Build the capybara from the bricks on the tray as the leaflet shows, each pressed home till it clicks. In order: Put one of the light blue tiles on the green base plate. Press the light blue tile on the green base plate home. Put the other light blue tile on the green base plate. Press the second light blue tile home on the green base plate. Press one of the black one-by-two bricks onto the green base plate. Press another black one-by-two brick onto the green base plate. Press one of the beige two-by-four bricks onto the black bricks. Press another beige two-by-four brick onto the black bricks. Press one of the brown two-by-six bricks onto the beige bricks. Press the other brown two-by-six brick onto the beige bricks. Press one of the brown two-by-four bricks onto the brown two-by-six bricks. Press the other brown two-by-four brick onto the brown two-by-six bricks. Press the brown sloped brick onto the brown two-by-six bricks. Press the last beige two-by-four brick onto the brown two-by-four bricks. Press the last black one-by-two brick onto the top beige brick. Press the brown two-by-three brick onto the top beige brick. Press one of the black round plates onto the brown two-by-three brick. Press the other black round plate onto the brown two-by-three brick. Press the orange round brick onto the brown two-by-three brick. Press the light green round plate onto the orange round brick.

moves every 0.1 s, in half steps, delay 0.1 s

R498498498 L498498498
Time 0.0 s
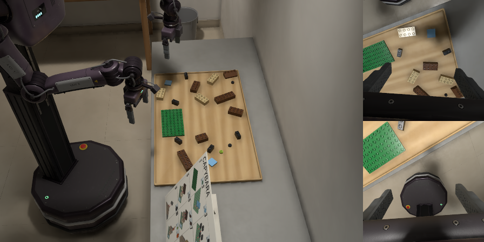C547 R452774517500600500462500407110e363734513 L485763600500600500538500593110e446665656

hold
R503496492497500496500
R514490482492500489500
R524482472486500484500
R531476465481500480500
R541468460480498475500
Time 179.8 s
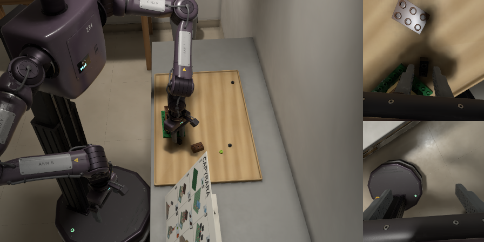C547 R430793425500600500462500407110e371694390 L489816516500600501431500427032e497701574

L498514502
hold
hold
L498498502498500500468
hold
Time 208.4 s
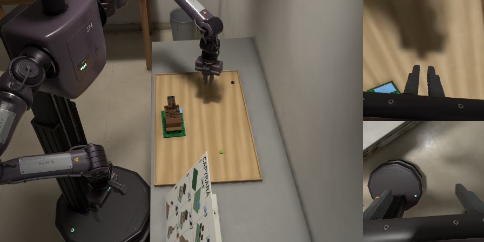C547 R430793425500600500462500407110e371694390 L528797582499600500589500454013e478689620

L569532567500534498500
L569532569500536498500
L567530566500534498500e538518447
L560528560502534498500
L550522548502530498500
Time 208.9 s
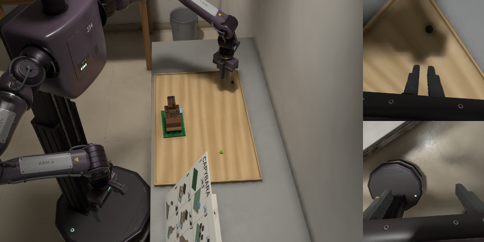C547 R430793425500600500462500407110e371694390 L547807601499600500569500428013e487695608

L533516535500520498500
L519508521500512498500
L504502510
hold
hold
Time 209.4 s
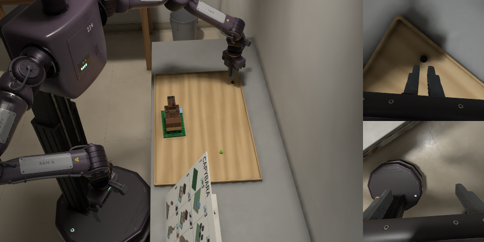C547 R430793425500600500462500407110e371694390 L554810607500600500558500418013e490699601

hold
hold
hold
L496496498
hold
hold
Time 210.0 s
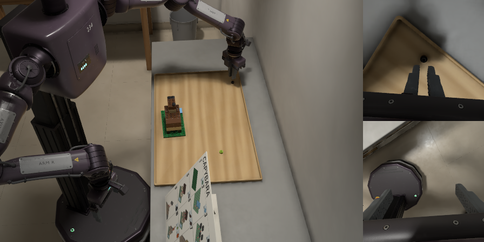C547 R430793425500600500462500407110e371694390 L554810607500600500558500419013e490699601

hold
L500510502
L504524504
L502526502
L498522500
L496516500
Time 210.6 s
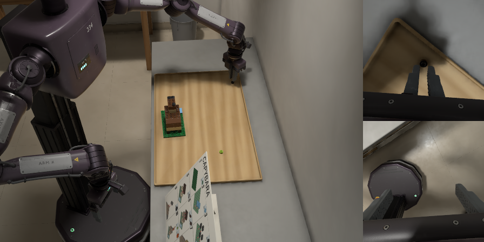C547 R430793425500600500462500407110e371694390 L555815608500600500558500419013e491705595

L496512500
L496510500
L496510498
hold
hold
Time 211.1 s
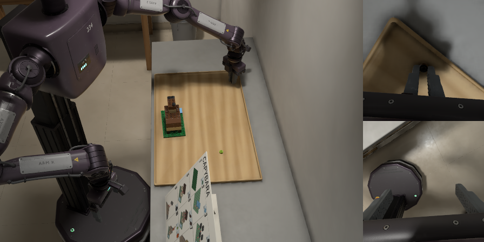C547 R430793425500600500462500407110e371694390 L555819608500600500558500419013e491709592

L496498500500500500487
hold
hold
hold
hold
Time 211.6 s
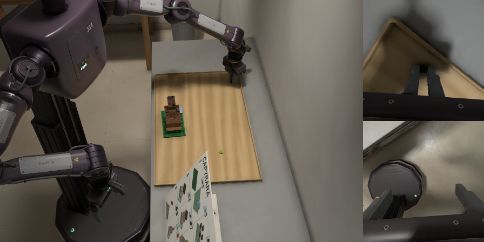C547 R430793425500600500462500407110e371694390 L555819608500600500558500419008e491709591

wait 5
L494500500
hold
hold
L486484495
L475466487
L463452473500502500500
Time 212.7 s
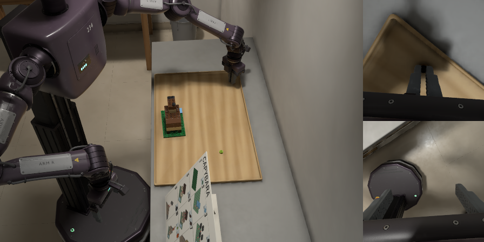C547 R430793425500600500462500407110e371694390 L553816606500600500558500419008e490703599

L448446458500506500500
L440446446500510500500
L432452437498514500500
L427456435498516502500
L427458435500516502500
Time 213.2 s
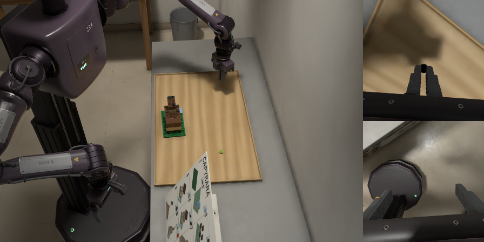C547 R430793425500600500462500407110e371694390 L537802592501600500550500413008e480690618

L425462435500516502500
L425466435500516500500
L425466435500514500500
L425468435498514502500
L425470435498516502500
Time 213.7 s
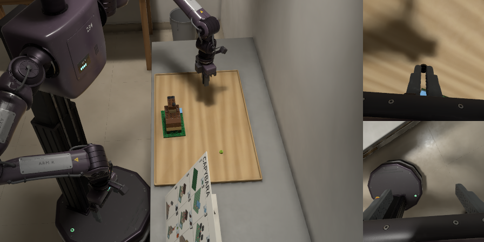C547 R430793425500600500462500407110e371694390 L516792574500600500536500407008e475687624

L425472435500516502500
L425472433500516500500
L425474433500514500500e521496481
L423476435500514502500e529498471
L425478435500516500500e533502467
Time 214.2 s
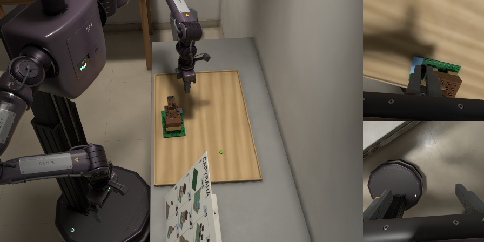C547 R430793425500600500462500407110e371695390 L496785555500600500522500403008e478687620

L430482439500516500500e536504459
L436488446500514502500e536506457
L450498458500512502500e531510463
L467506473500508500500e523508469
L481506487498504500500
